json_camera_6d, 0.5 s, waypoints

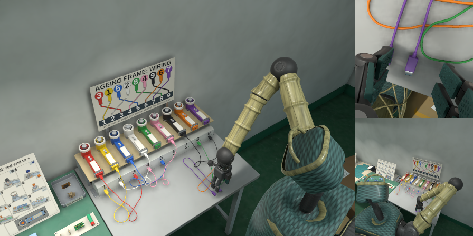R 229 351 1695, -2 73 68, 75 -44 49, 66. Camera 1464, 2 -73 -68
{"arm": {"position": [0.229, 0.351, 1.695], "rotation": [-0.660, -0.522, 0.540, 0.751, -0.440, 0.492], "gripper": 0.066}}

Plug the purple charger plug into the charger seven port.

{"arm": {"position": [0.229, 0.356, 1.698], "rotation": [-0.660, -0.524, 0.538, 0.751, -0.443, 0.490], "gripper": 0.066}}
